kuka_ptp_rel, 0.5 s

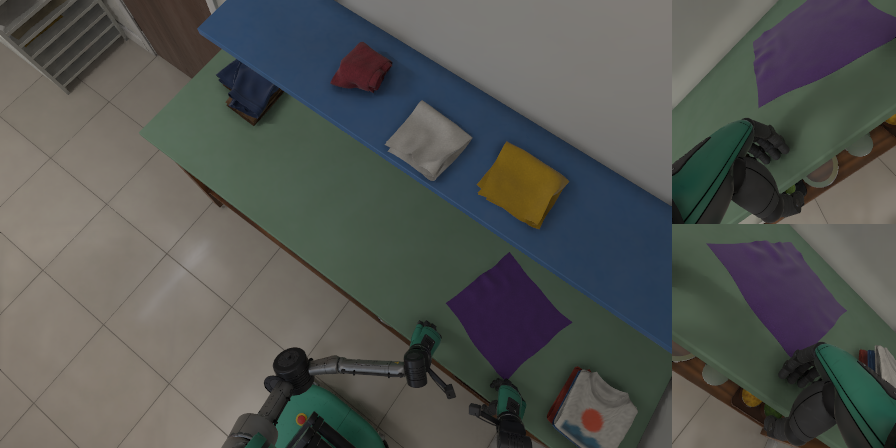R joints 45 42 -29 107 38 -86 30, 563 -227 18, -13 0 -99, 99 4 -13, 49, tips 15 14 124, 21 78 125, 4 79 125, -12 81 121, -28 82 109. L joints 57 12 -47 96 19 -96 45, 562 7 18, -12 1 -99, -99 5 12, 50, tips 15 -14 124, 21 -79 125, 4 -80 125, -13 -81 122, -27 -82 109. Torso joints 168. Base. Camera 438 227 1219, 21 17 -96, 60 -80 0

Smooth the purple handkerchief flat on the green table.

R: PTP_REL {A1 0.85, A2 0.04, A3 0.31, A4 0.45, A5 0.51, A6 -1.16, A7 0.03}
R: GRIP(51.7)
R: SET_index({index_x 0.0, index_y 1.1, index_z 0.2})
L: PTP_REL {A1 2.32, A2 0.79, A3 -1.16, A4 0.35, A5 2.20, A6 -0.85, A7 1.29}
L: GRIP(51.2)
L: SET_index({index_x -1.1, index_y -1.3, index_z 1.1})
SET_base({forward 0.0, left -0.1, turn_left 0.00})
